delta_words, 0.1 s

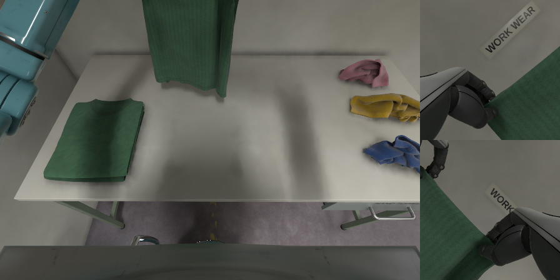R 37 202 559, 0 84 54, 0 -54 84, 1, tips 19 41 123, 20 58 126, 4 56 125. L -162 200 624, 12 84 53, -19 55 -81, 3, tips 13 -41 122, 22 -58 125, 4 -61 125. Base. Head 0 57. Camera 1423, 0 84 54, 100 0 0

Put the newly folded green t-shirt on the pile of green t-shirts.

R tipaway 0 close 1t501527486i500476489m501491496 L right 0 tipaway 0 close 3t506476489i498518492m500511495 B500501502
